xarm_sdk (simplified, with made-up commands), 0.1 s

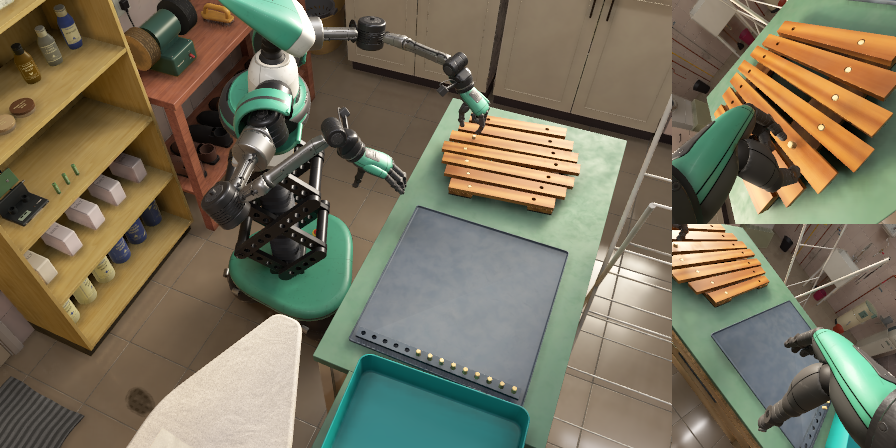R 346 -398 270, 0 0 -100, 100 0 0, 96, tips 15 -12 123, 21 106 124, 4 106 125, -12 107 122, -28 104 102. L 643 34 73, -8 5 -100, -82 56 10, 25, tips 15 -19 125, 15 -75 126, 6 -44 74, -10 -41 65, -22 -39 59. Base. Camera 355 -1498 1449, -7 63 -77, 100 4 -6
right.set_servo_cartesian([346.0, -398.1, 270.5, -179.9, 0.0, 90.0])
right.set_gripper_position(850)
right.move_thumb(15.0, -12.2, 123.0)
right.move_index(21.1, 105.7, 124.2)
right.move_middle(4.0, 106.3, 125.3)
right.move_ring(-12.5, 106.7, 121.6)
right.move_little(-28.1, 104.4, 102.2)
left.set_servo_cartesian([643.5, 34.4, 72.9, 174.5, -0.2, -124.5])
left.set_gripper_position(222)
left.move_thumb(15.1, -19.1, 124.5)
left.move_index(15.2, -74.5, 125.6)
left.move_middle(6.2, -43.8, 73.8)
left.move_ring(-9.5, -40.6, 65.4)
left.move_little(-21.6, -39.1, 59.5)
base.move(0.0, 0.0, 0.0)

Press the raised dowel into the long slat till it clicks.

right.set_servo_cartesian([346.0, -398.0, 270.5, -179.9, 0.0, 90.0])
right.move_thumb(14.9, -12.0, 123.1)
right.move_index(21.1, 105.6, 124.3)
right.move_middle(3.9, 106.3, 125.3)
right.move_ring(-12.6, 106.7, 121.6)
right.move_little(-28.2, 104.3, 102.2)
left.set_servo_cartesian([640.4, 37.3, 68.5, 174.6, -0.2, -124.5])
left.move_thumb(14.9, -19.5, 124.5)
left.move_index(14.9, -74.5, 125.5)
left.move_middle(6.2, -43.9, 74.2)
left.move_ring(-9.6, -40.5, 64.7)
left.move_little(-21.3, -39.3, 58.8)
base.move(-0.2, 0.0, 0.0)
